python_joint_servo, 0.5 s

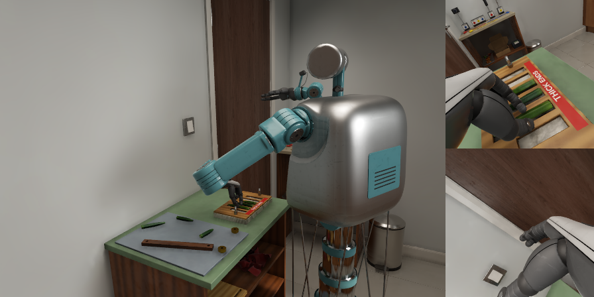R joints 50 0 -17 135 21 -95 111, 463 -28 507, 37 93 -3, 90 -37 -23, 96, tips 15 -12 123, 21 106 124, 4 106 125. L joints 32 56 -49 99 97 -60 -38, 362 222 48, -30 -16 -94, -44 90 -1, 5, tips 15 -32 124, 16 -61 125, 6 -43 74. Torso joints 417. Base. Camera -719 957 615, 83 -51 -23, -53 -85 -4
right.servo_j([0.872, 0.007, -0.299, 2.353, 0.373, -1.661, 1.945])
right.gripper.move(0.096)
right.move_thumb(0.015, -0.012, 0.123)
right.move_index(0.021, 0.106, 0.124)
right.move_middle(0.004, 0.106, 0.125)
left.servo_j([0.554, 0.982, -0.848, 1.720, 1.701, -1.056, -0.661])
left.gripper.move(0.005)
left.move_thumb(0.015, -0.032, 0.124)
left.move_index(0.016, -0.061, 0.125)
left.move_middle(0.006, -0.043, 0.074)
torso.move(0.417)
base.move(0.000, 0.000, 0.000)

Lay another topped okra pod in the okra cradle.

left.servo_j([0.590, 1.023, -0.837, 1.787, 1.719, -1.082, -0.600])
left.move_thumb(0.016, -0.033, 0.124)
left.move_middle(0.006, -0.043, 0.073)
